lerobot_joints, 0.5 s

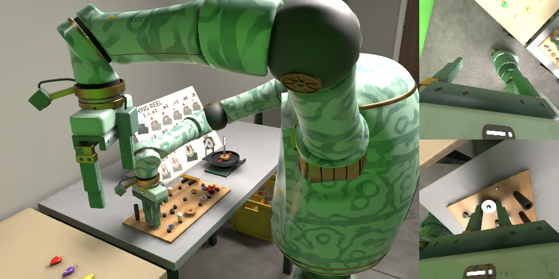R joints 72 13 -84 75 -144 101 -26, 502 -49 29, 0 0 -100, 82 -57 0, 30. L joints -3 133 18 105 164 -103 55, 391 372 401, 0 0 -100, 0 -100 0, 110. Torso joints 363. Base. Camera 148 848 670, 17 -91 -38, -98 -17 -4
{"right_j1.pos": 71.7, "right_j2.pos": 13.3, "right_j3.pos": -84.2, "right_j4.pos": 74.5, "right_j5.pos": -144.1, "right_j6.pos": 101.3, "right_j7.pos": -25.6, "right_grip.pos": 27, "left_j1.pos": -2.8, "left_j2.pos": 132.6, "left_j3.pos": 18.2, "left_j4.pos": 104.6, "left_j5.pos": 164.1, "left_j6.pos": -102.6, "left_j7.pos": 55.1, "left_grip.pos": 100, "t1.pos": 363.3, "forward.pos": 0.0, "left.pos": 0.0, "turn_left.pos": 0.0}

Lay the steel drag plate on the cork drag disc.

{"right_j1.pos": 73.2, "right_j2.pos": 16.7, "right_j3.pos": -84.2, "right_j4.pos": 79.8, "right_j5.pos": -143.4, "right_j6.pos": 103.3, "right_j7.pos": -24.9, "right_grip.pos": 19, "left_j1.pos": -2.8, "left_j2.pos": 132.7, "left_j3.pos": 18.3, "left_j4.pos": 104.7, "left_j5.pos": 164.2, "left_j6.pos": -102.6, "left_j7.pos": 55.2, "left_grip.pos": 100, "t1.pos": 363.3, "forward.pos": 0.0, "left.pos": 0.0, "turn_left.pos": 0.0}
